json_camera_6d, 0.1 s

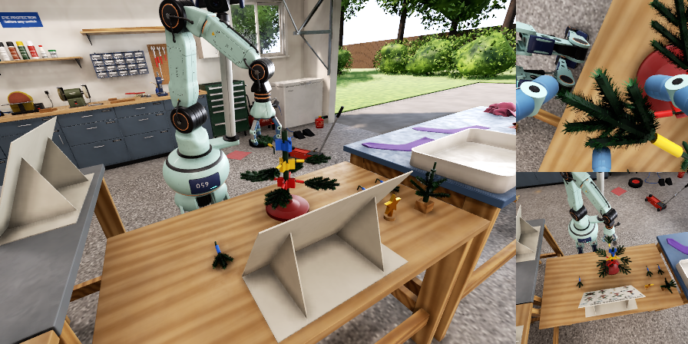R 22 -137 934, 3 85 53, 38 48 -79, 79, tips 0 -48 146, 41 23 147, -41 23 146. Base. Camera 537, -8 -90 -43
{"arm": {"position": [0.022, -0.137, 0.934], "rotation": [0.926, -0.225, 0.302, 0.375, 0.478, -0.794], "gripper": 0.079, "thumb": [0.000, -0.048, 0.146], "index": [0.041, 0.023, 0.147], "middle": [-0.041, 0.023, 0.146]}, "base": [0.000, 0.000, 0.000]}

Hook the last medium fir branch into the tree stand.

{"arm": {"position": [0.034, -0.135, 0.931], "rotation": [0.901, -0.264, 0.346, 0.433, 0.468, -0.770], "gripper": 0.064, "thumb": [0.000, -0.040, 0.145], "index": [0.031, 0.018, 0.145], "middle": [-0.031, 0.017, 0.145]}, "base": [0.000, 0.000, 0.000]}
